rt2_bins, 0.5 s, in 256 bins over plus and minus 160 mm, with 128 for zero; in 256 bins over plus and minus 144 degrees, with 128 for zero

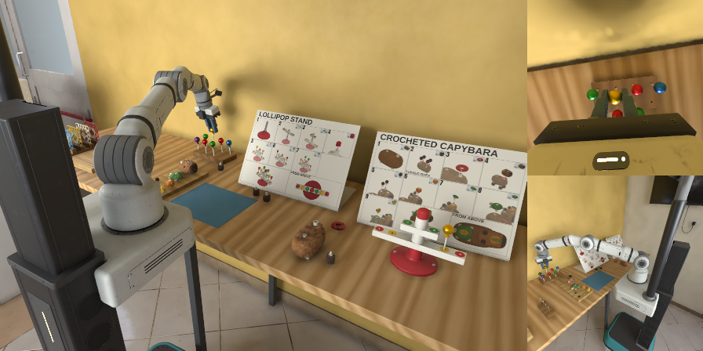R 804 314 124, 27 -5 -96, -16 -99 1, 23. Base. Camera -457 -675 631, 79 45 -43, 49 -87 -1

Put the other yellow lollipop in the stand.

0 97 72 184 128 128 128 255 128 128 128
